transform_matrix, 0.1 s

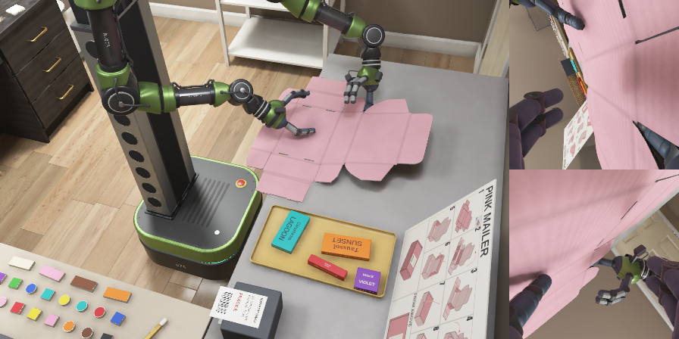R 488 23 45, 70 62 -35, -40 75 52, 103, tips 0 -56 147, 12 64 146, -12 64 146. L 631 81 55, -11 -95 -29, 45 21 -87, 70, tips 0 46 146, 12 -41 147, -12 -41 147. Base. Camera 818 -1085 1096, -29 60 -75, 93 35 -9
right matrix: -0.586 -0.401 0.704 0.488 0.225 0.754 0.617 0.023 -0.779 0.520 -0.351 0.045; gripper: 0.103; thumb: 0.000 -0.056 0.147; index: 0.012 0.064 0.146; middle: -0.012 0.064 0.146
left matrix: -0.885 0.452 -0.110 0.631 0.226 0.213 -0.951 0.081 -0.406 -0.866 -0.291 0.055; gripper: 0.070; thumb: 0.000 0.046 0.146; index: 0.012 -0.041 0.147; middle: -0.012 -0.041 0.147
base: 0.000 0.000 0.000

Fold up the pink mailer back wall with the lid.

right matrix: -0.611 -0.395 0.686 0.487 0.234 0.738 0.633 0.025 -0.756 0.547 -0.358 0.033; gripper: 0.117; thumb: 0.000 -0.071 0.144
left matrix: -0.886 0.449 -0.111 0.632 0.227 0.212 -0.951 0.080 -0.404 -0.868 -0.290 0.055; gripper: 0.054; thumb: 0.000 0.040 0.145; index: 0.012 -0.040 0.147; middle: -0.012 -0.040 0.147
